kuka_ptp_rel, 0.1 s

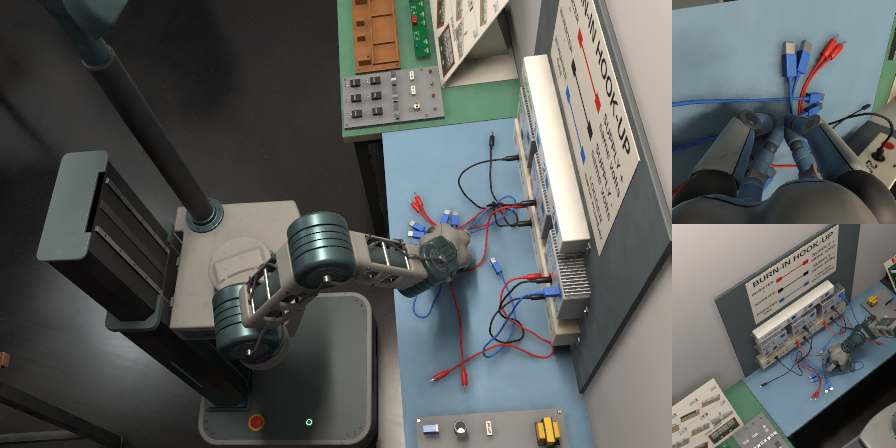R joints 71 -84 34 112 -31 16 -6, 490 93 27, 13 53 -84, 83 41 39, 4, tips 0 -12 158, 10 0 161, 0 11 161, -12 0 159. Torso joints 527. Base. Camera 469 -580 1377, -15 48 -87, 99 3 -16

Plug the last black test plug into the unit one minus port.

PTP_REL {A1 -0.09, A2 0.08, A3 -0.64, A4 -0.03, A5 -0.10, A6 0.59, A7 0.37}
GRIP(0.0)
SET_thumb({thumb_x 0.0, thumb_y 11.4, thumb_z -7.5})
SET_index({index_x -16.8, index_y 0.0, index_z -14.1})
SET_middle({middle_x 0.0, middle_y -16.7, middle_z -13.7})
SET_ring({ring_x 16.6, ring_y 0.0, ring_z -12.6})
